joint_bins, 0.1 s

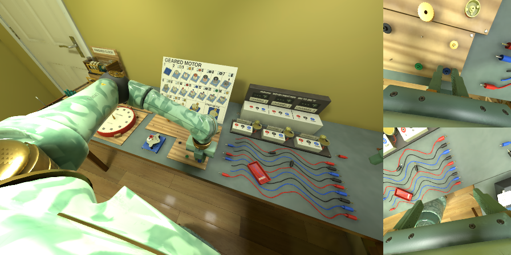R joints 97 57 -76 90 136 -129 80, 519 -356 232, 0 0 -100, 0 -100 0, 110. L joints 89 37 -107 114 98 -86 116, 404 142 21, 0 0 -100, 17 -98 0, 20. Torso joints 305. Base. Camera 148 39 530, 58 33 -74, 49 -87 0

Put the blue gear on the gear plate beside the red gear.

128 128 128 128 128 128 128 255 128 128 128 128 128 128 128 49 128 128 128 128
